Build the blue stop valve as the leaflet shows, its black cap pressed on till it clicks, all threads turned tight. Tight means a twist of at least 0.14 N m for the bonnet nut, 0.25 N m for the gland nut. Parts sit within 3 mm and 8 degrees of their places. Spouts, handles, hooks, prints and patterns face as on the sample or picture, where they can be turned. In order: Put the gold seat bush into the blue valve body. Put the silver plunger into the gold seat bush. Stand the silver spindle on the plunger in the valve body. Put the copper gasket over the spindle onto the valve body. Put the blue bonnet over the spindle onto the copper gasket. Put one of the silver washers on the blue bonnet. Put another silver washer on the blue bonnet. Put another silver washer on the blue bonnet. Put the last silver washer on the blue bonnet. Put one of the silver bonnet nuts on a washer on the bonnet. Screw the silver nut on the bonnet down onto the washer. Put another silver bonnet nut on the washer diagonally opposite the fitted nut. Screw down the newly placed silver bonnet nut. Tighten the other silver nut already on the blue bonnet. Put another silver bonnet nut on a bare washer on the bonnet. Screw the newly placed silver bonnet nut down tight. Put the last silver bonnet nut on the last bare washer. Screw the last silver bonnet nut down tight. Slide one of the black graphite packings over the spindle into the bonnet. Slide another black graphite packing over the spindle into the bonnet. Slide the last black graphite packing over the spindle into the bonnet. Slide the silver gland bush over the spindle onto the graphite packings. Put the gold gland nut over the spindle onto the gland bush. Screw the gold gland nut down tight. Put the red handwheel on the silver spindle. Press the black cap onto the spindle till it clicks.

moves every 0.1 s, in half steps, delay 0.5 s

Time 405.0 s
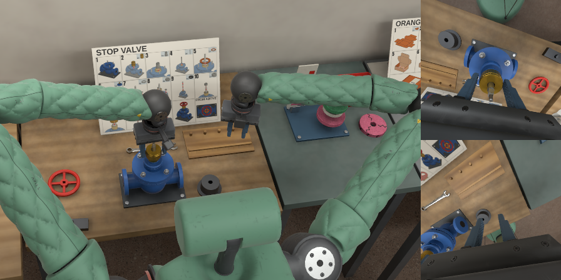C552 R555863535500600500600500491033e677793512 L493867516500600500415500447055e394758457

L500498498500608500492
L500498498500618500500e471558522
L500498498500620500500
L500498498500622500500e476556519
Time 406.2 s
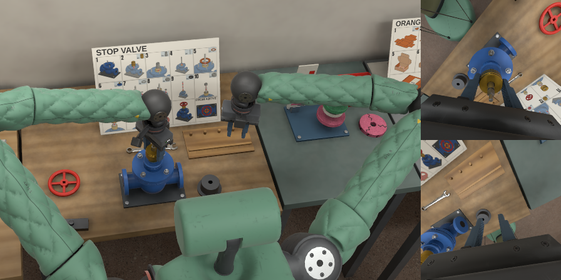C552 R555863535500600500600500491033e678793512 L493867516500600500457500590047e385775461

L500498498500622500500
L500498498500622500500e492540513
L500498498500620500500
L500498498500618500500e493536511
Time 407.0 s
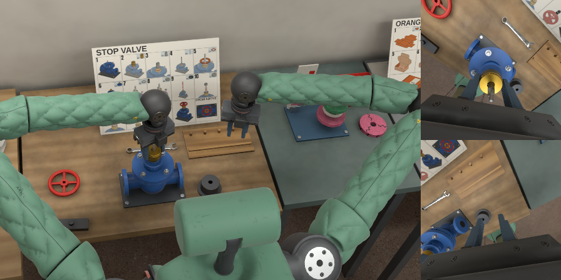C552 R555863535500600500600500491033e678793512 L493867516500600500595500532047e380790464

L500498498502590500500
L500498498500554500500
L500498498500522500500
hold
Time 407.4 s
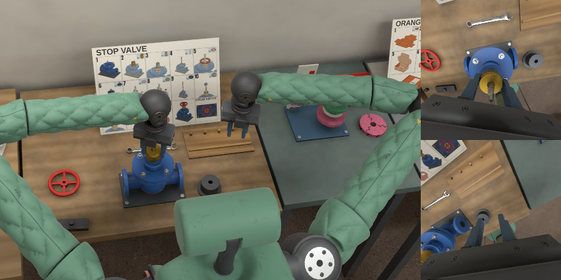C552 R555863535500600500600500491033e678793512 L493867516500600500586500450047e379796465

hold
L500498498500460500510
L500498498502418500508e506486501
L500498498502392500500
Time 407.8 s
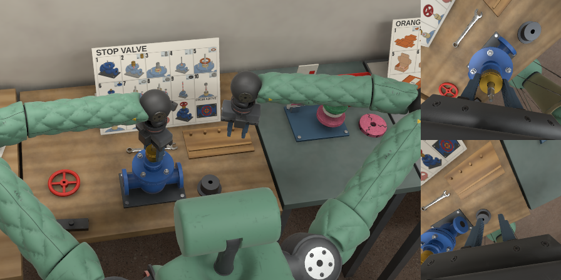C552 R555863535500600500600500491033e678793512 L492867516500600500565500424047e378799466

L500496498500384500500e508476499
L498498496500382500500
L498496498500380500500e508474499
L498498496500382498500
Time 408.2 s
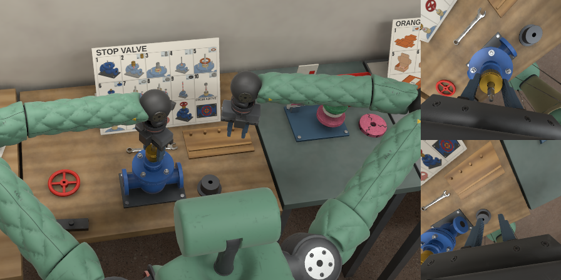C552 R555863535500600500600500491033e678793512 L493867516500600500583500444056e378798465

L500496498500380498500e512472498
L499498496500382500500
L500496498500380500500e514470498
L498498498500380500500
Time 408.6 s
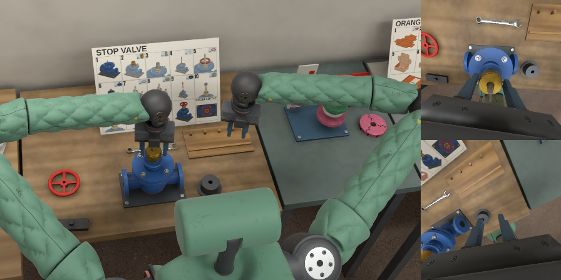C552 R555863536500600500600500491033e678793512 L493867516499600500597501524055e380792464

L498496498500380500500e514470498
L499496496502382500500
L499496496502382500500e516468498
L499498496500380500500
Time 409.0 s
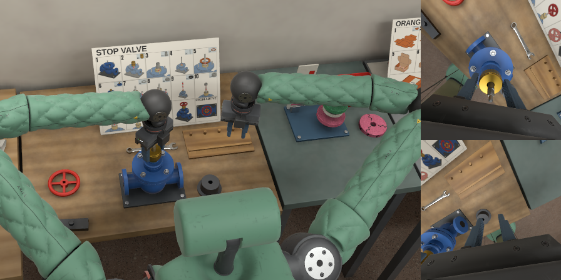C552 R555863535500600500600500491033e678793512 L493867516500600500546500589055e382785463

L498498498500382500500e520466499
L498498498500380500500
L500496498500380500500e524460497
L499496496500382500500
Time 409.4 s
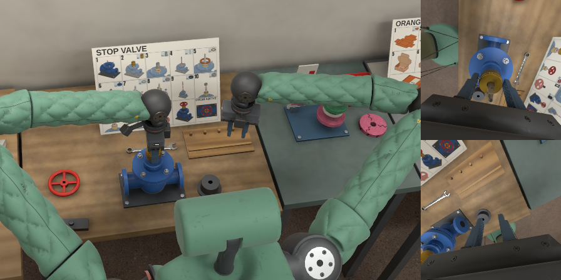C552 R555863535500600500600500491033e678793512 L493867516500600500454500589055e384777461

L499496496500384500500e530460496
L498498498502384500500
L498498498502390500500e532460498
L500498498500406500487
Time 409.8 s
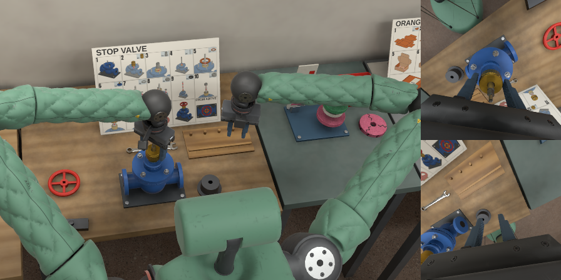C552 R555863536500600500600500491033e678793512 L493867516500600500406500534055e388769460

L500496498500442500500
L498498498500486500500
L500498498500540500500
L498498498500582500500e478542517
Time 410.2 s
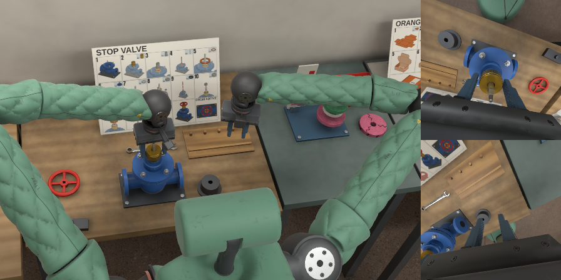C552 R555863535500600500600500491033e678793512 L493867516500600500411500454055e394759457

L500498498500608500493
L500498498500616500504e472556520
L500498498500622500500
L500498498500620500500e476556519
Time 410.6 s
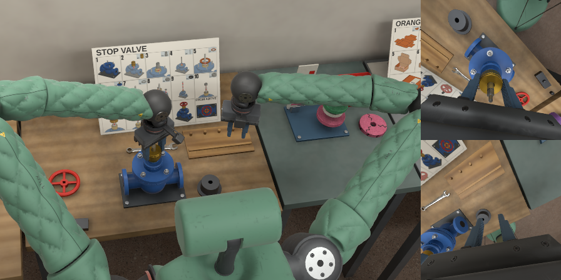C552 R555863535500600500600500491033e677793512 L493867516500600500419500441046e395757457

L500498498500622500500
L500498498500620498500e482550516
L500498498500620498500
L500498498500620498500e484550514
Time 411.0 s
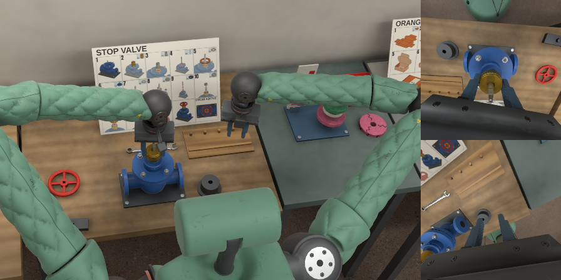C552 R555863536500600500600500491033e677793512 L493867516499600500404500527046e389767459

L500498498500622500500
L500498498500618500500e488546514
L500498498500620500500
L500498498500620498500e490544513
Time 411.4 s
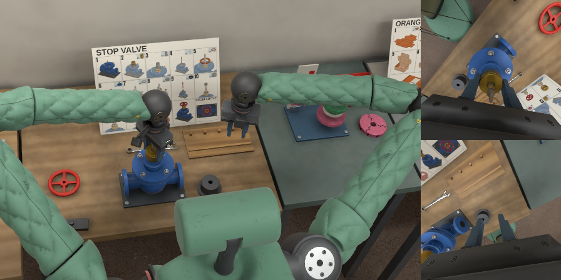C552 R555863535500600500600500491033e678793512 L492867516499600500457500590046e385775461

L500498498500620498500
L500498498500622500500e492542513
L500498498500620500500
L500498498500618500500e495534511
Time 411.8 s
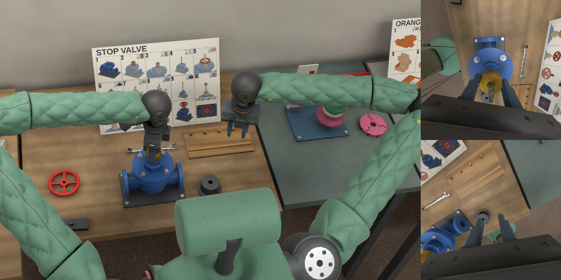C552 R555863535500600500600500491033e678793512 L492867516499600500539500592046e382784463

L500498498500618500500
L500498498500620500500e495536511
L499498496500618500500
L499498496500610500500e499530510
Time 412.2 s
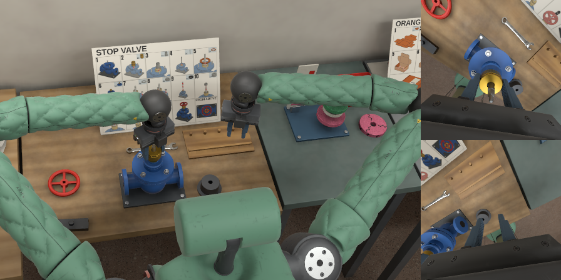C552 R555863535500600500600500491033e678793512 L493867516500600500595500531046e380791464

L499498496500590500500
L500498498500556500500
L500498498500524500500
hold
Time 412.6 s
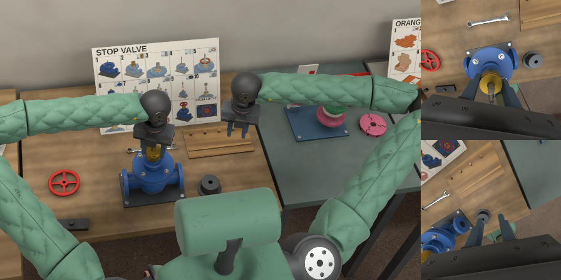C552 R555863535500600500600500491033e678793512 L493867516500600500591500459046e378797465

hold
L500498498500458500510e502494502
L500498498500418500509
L499498496500392500500e506478499
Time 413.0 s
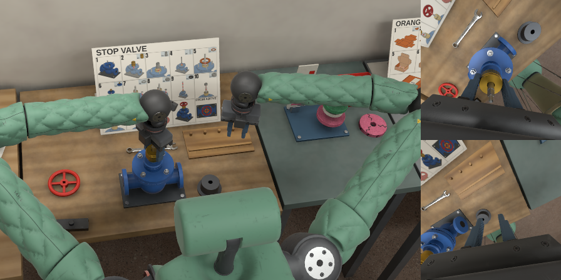C552 R555863535500600500600500491033e678793512 L493867516500600500565500424046e378800466

L498496496500386500500
L498496496500380500500e506476497
L498498498502380500500
L498498498500380500500e510474499
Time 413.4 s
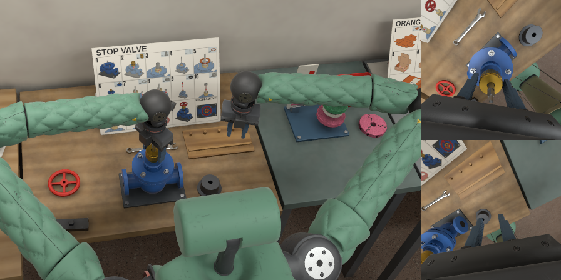C552 R555863536500600500600500491033e678793512 L493867516500600500583500445056e378798466

L500496498500382500500
L500496498500382500500e510474499
L499496496502380500500
L498496496502380500500e512472496
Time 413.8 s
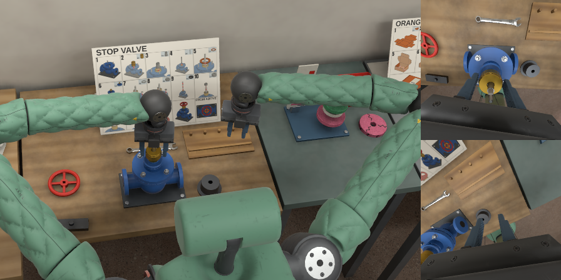C552 R555863535500600500600500491033e678793512 L493867516500600500597500524055e380792464

L498498496500380500500
L498498498500380498500e516470498
L500498498500380500500
L500496498502382500500e520466499
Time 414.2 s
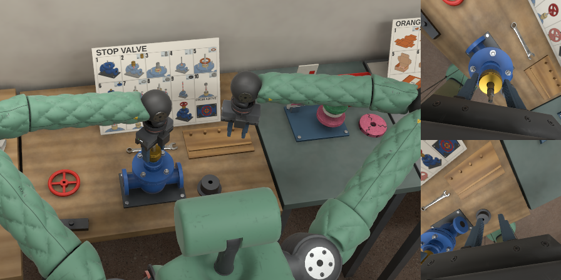C552 R555863536500600500600500491033e678793512 L493867516500600500537500593055e381786463

L499498496500382500500
L498496496500382500500e520466497
L498496498500380500500
L500496498502382500500e526460497
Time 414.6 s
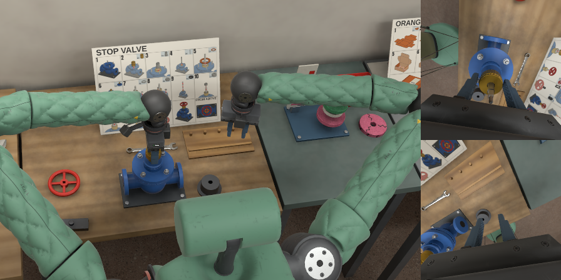C552 R555863535500600500600500491033e678793512 L493867516500600500464500593055e384778461

L499498496502382500500
L500496498500382500500e530456496
L498498498500390500500
L500498498500408500487
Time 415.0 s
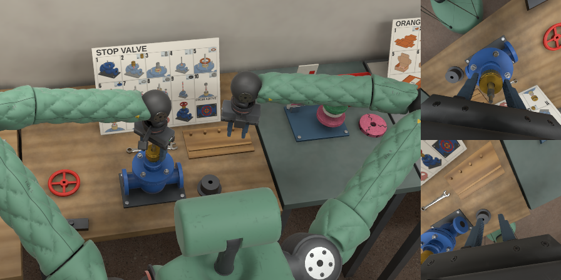C552 R555863535500600500600500491033e678793512 L492867516500600500406500534055e388770460

L498498496500442500500
L498496498500484500500
L498498498500538500500e494520513
L498498498500580500494
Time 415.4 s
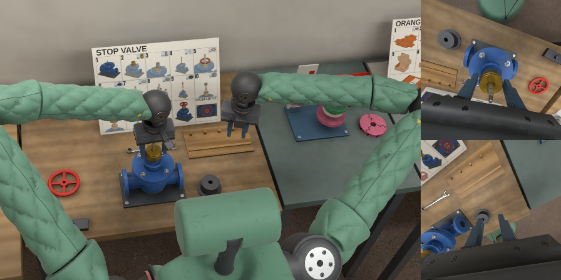C552 R555863535500600500600500491033e678793512 L493867516500600500415500447055e393760457

L500498498500608500500
L500498498500616500500e472556520
L500498498500620500500
L500498498500620500500e478552517
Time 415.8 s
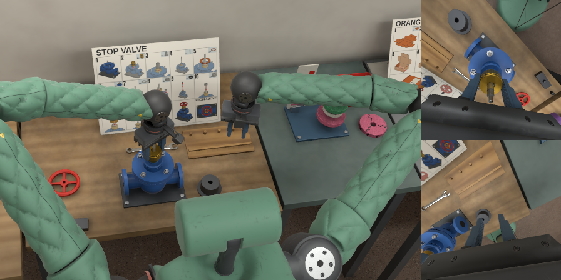C552 R555863535500600500600500491033e677793512 L493867516500600500419500442045e395758457

L500498498500618500500
L500498498500618500500e482550516
L500498498500622500500
L500498498500620500500e486546516
